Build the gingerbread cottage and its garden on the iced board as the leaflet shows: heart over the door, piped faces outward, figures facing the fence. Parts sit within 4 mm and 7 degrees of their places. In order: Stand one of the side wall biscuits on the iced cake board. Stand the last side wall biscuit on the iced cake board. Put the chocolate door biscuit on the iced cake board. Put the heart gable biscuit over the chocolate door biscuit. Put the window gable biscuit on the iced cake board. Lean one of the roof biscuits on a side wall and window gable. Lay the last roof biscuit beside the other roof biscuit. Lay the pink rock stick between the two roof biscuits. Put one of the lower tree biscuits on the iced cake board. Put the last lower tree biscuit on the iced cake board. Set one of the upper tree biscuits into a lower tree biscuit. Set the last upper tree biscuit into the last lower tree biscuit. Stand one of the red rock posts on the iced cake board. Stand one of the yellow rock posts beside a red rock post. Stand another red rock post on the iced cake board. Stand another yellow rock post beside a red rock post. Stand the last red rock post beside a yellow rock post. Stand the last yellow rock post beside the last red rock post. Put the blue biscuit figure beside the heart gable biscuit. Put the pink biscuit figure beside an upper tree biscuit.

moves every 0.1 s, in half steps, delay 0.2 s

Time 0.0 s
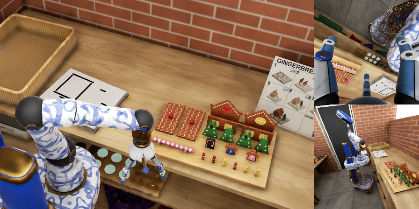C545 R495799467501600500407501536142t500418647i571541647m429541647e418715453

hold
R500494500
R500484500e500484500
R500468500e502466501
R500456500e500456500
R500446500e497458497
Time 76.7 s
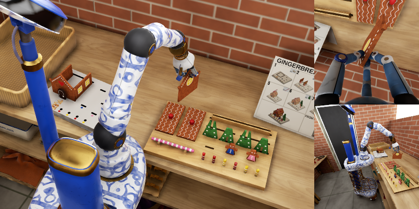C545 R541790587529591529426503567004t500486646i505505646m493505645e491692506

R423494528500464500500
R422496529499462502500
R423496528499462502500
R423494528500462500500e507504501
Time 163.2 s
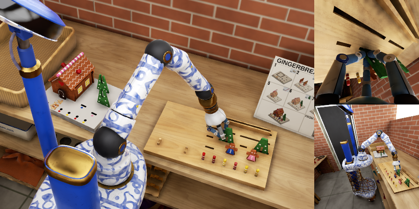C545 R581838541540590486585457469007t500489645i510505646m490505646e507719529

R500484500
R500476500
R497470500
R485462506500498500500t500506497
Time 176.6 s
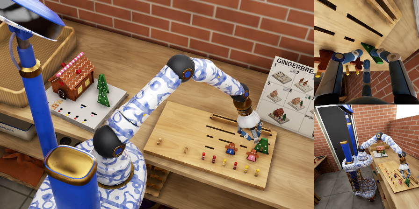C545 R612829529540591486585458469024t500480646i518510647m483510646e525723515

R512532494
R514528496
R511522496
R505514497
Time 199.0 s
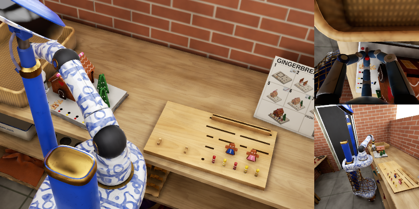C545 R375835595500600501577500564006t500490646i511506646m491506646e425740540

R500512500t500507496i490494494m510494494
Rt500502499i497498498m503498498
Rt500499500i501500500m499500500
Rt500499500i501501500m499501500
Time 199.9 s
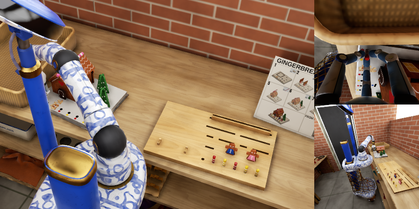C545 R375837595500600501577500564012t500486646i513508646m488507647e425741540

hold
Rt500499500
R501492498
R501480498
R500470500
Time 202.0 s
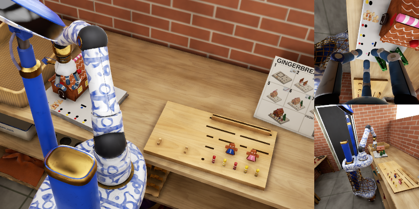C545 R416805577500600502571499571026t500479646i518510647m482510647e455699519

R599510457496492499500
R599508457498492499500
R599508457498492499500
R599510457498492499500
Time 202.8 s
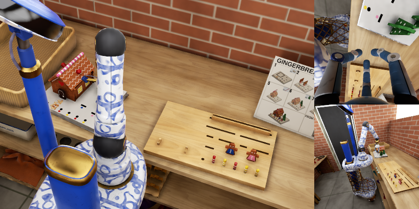C545 R460809558499600501561500579026t500479646i518510647m482510647e471689501

R600508460500492500500
R598508459500492500500
R598510459498492499500
R599510457500492497500
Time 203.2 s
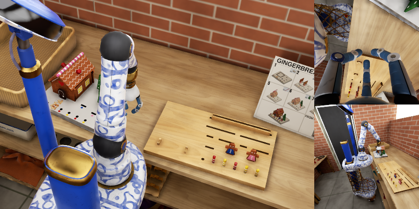C545 R482811549499600501556500583026t500479646i518510647m482510647e475687495

R599510457500492497500
R601508458498492499500
R601508461498492499500
R600508460500492500500e547508497
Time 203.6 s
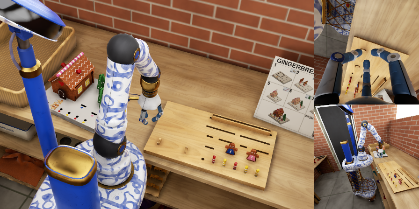C545 R504813539499600501551499586026t500479646i518510647m482510647e481687493

R600508460501492498500e551512495
R602510460500492497500
R601510461500492497500
R600508460498492499500
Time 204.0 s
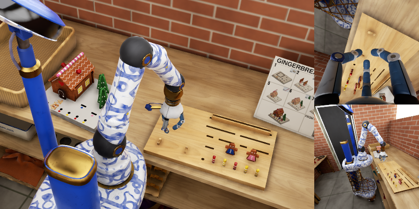C545 R525815530499600501545500589026t500479646i518510647m482510647e491689492

R601510458498492499500
R600512460501492498500
R601514458501492498500
R600516460
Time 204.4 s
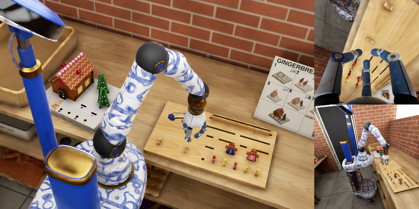C545 R547817520499600500540500592026t500479646i518510647m482511647e503694491

R596522462500496497500
R587530465
R572536471
R548538482
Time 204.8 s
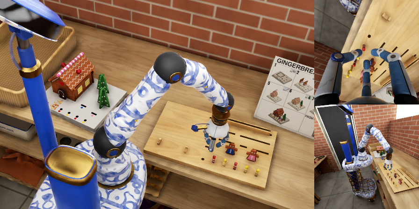C545 R569821511499600501535500594026t500479646i518510647m482511647e516701488

R525536492
R510522498
hold
hold
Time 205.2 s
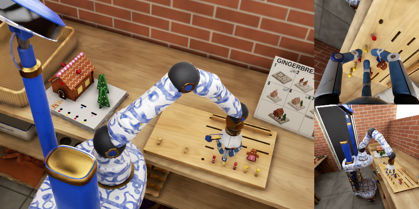C545 R580829506499600501535500594026t500479646i518510647m482511647e526709488

R500498500500498500500
R500500500
R500500500500500500500
R499502502
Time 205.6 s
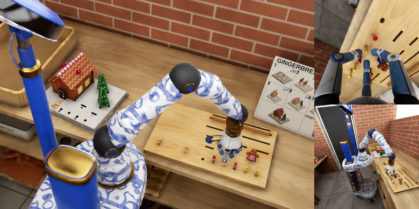C545 R580830506500600500534500594026t500479646i518510647m482511647e526709488

R498510499
R498520496500500497500
R500526497
R500526500
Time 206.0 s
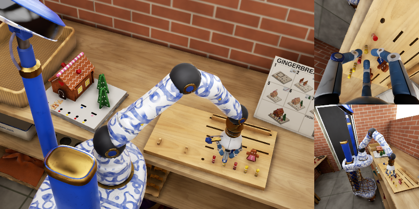C545 R580831506500600500534500594026t500479646i518510647m482511647e527710488

R500522500
R500514500
R500508500
R500502500
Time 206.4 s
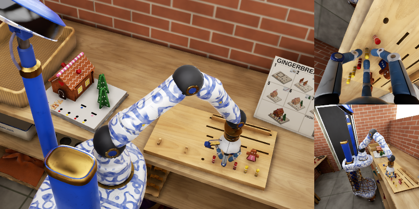C545 R580837506501600500534499594026t500479646i518510647m482511647e529712489

hold
Rt500502500i497498500m503498500
Rt500504500i495497500m504497500
Rt500504500m504497500
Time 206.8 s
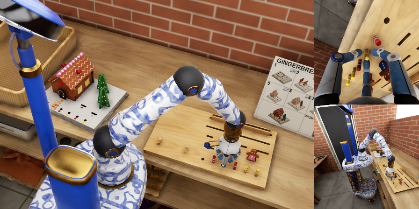C545 R580838506501600500534499594026t500479646i518510647m482510647e530713489

Rt500504500i495497500m505497500
Rt500504500i495497500m505498500
Rt500504500i495497500m505498500
Rt500504500i495497499m505497499
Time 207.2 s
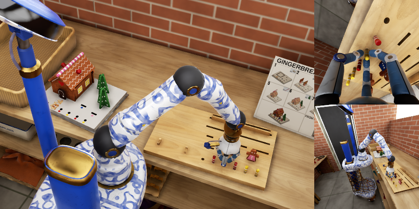C545 R580838506501600500534499594015t500484646i513507647m487507647e530713489

Ri498499499m503498499
Rt500503498i494497496m506497496
Rt500507496i489494493m511494494
Rt500510494i485491491m514492491
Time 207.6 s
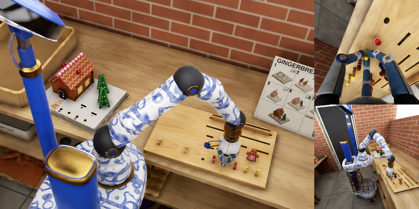C545 R580837506501600500534499594009t500486647i510506647m489506647e530713489

R500492500i486492492
R500484500
R498474499
R500466500
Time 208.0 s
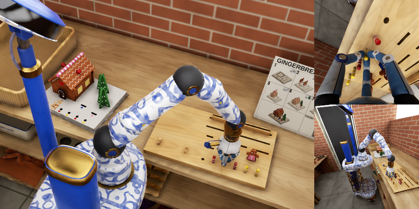C545 R580836506501600500534499594007t500487646i509505646m491505646e529712489

R500454500
R496444502
R480430509
R459422518
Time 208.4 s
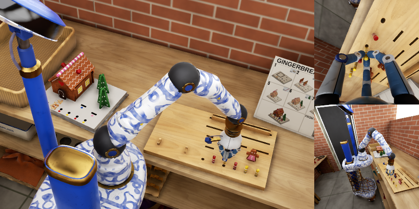C545 R580828506501600500534499594007t500487646i509505646m491505646e526708488

R435432527
R415448534
R406466540499502502500
R399480542
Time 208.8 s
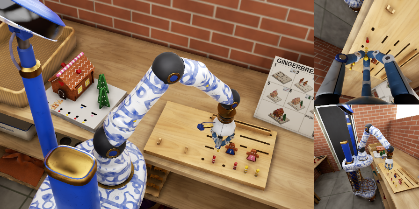C545 R569813510502600501534499594007t500487646i509505646m491505646e513698487

R398490543499502502500
R396494542500502503500
R398500543500502503500
R399502542499502502500
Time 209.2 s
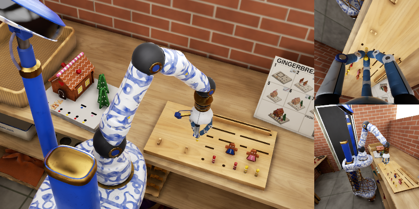C545 R548809520502600500536499593007t500487646i509505646m491505646e498691488

R399502542499502502500
R398502543502502501500
R398502543502502501500
R398502543499504502500
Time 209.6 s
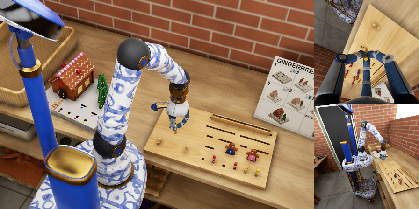C545 R526809529501600500538499593007t500487646i509505646m491505646e488688488

R399504542
R399504542
R398502543502502501500
R398502543t500510495i488492492m512492492
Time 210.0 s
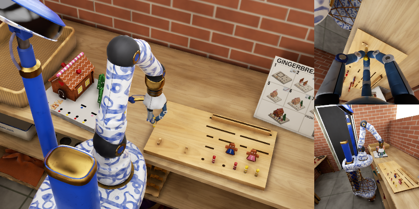C545 R504810539502600500539500592007t500487646i509505646m491505646e480687489

R398504543500502503500
R398504543500502503500
R397502545502502501500
R397502545502502501500
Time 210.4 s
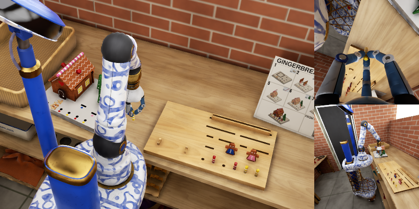C545 R482810548502600500541500591007t500487646i509505646m490505646e476687493

R398502546502502501500e490514544
R399502545500502503500
R398502543500502503500
R398504543502502501500
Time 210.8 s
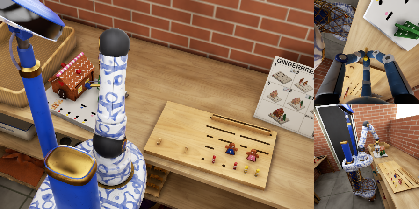C545 R460811558502600500543499591007t500487646i509505646m490505646e473689502

R399504545502502501500
R399502545502502501500
R399502545502502501500
R399502542502504501500
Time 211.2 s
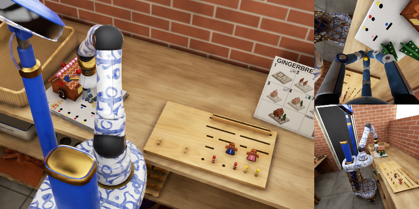C545 R437811568501600500544500590007t500487646i509505646m490505646e467694513

R398504543
R399506545
R401510543502502501500
R401514543
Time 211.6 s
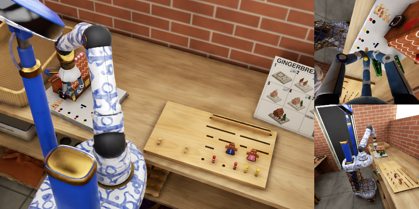C545 R415812577502600500546500589007t500487646i509505646m490505646e457702523

R402524541
R406534540502502501500
R421548534
R442558527
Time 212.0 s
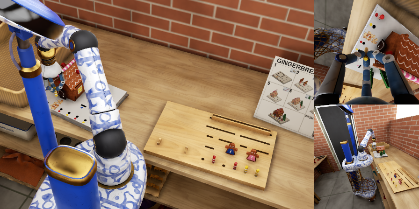C545 R394816586502600499547500588007t500487646i509505646m490505646e444714533

R466556516
R485546509
R497526503i488491493m513493493
hold
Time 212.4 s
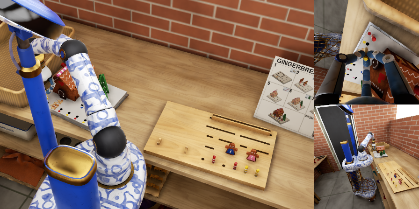C545 R383828591502600499548500588007t500487646i509505646m490505646e433729539

hold
R500498500500500503500
hold
hold
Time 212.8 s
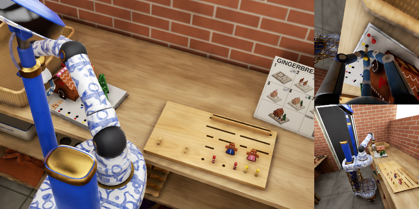C545 R382830591501600500548499588007t500487646i509504647m491505646e432731539

R502502501502500501500
R503506503502500504500
R503510503e511506509
R502512501
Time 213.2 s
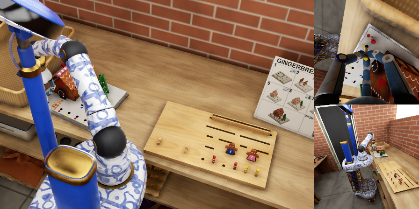C545 R382830592500600501548500588007t500487646i509504647m491505646e433730539

R500514500
R500512500
R500512500
R500510500
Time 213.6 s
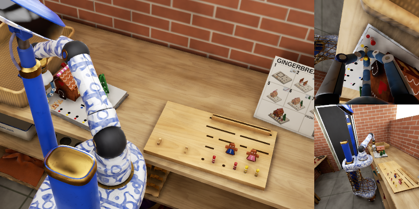C545 R383833592499600501548500588007t500487646i509504647m491505646e434731541

R500506500
hold
hold
hold
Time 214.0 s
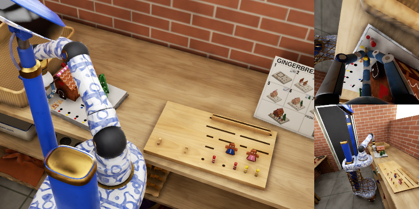C545 R383835592499600501548500588007t500487646i509504647m491505646e434733541

R501504498
R501510498
R500512500
R500512500t500508496i491494494m509494494
Rt500503499i497498498m503498498
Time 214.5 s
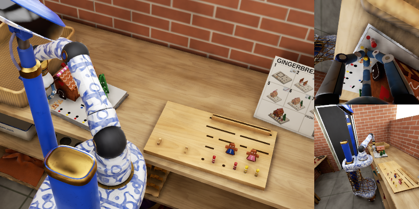C545 R383836592499600501548500588007t500487646i509504647m491505646e434733541

Rt500499500i501500500m499500500
R500502500t500499500i501501500m499501500
Rt500498500i502501500m499501500
Rt500498500i502501500m498501500
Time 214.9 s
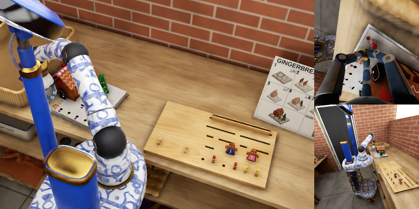C545 R383837592499600501548500588009t500486646i510505647m489506647e434734542

Rt500495500i506503500m495503500
Ri505503500
Rt500498500i504503500
hold
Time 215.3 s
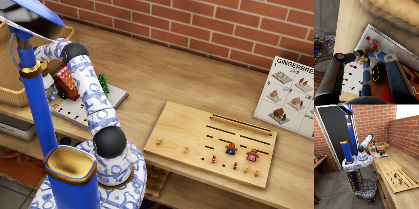C545 R383838592499600501548500588017t500482646i514507647m486508646e433734542

R500498500
R500490500
R501480498
R501472498
R502464501t500498501i502501500m498501500
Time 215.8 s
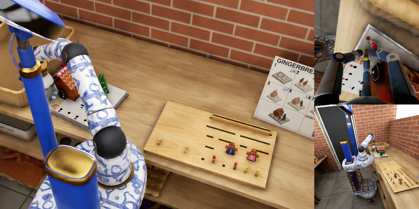C545 R383837592499600501548500588022t500481646i516509647m484509647e434734541

R502450501
R504436498t500498500
R522424489
R544418481
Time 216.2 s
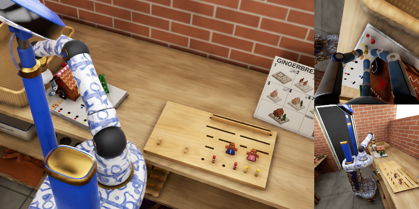C545 R383829592498600501548500588024t500480647i518510647m483510647e435729540

R567432472
R584452463
R595472459498498499500
R599484457
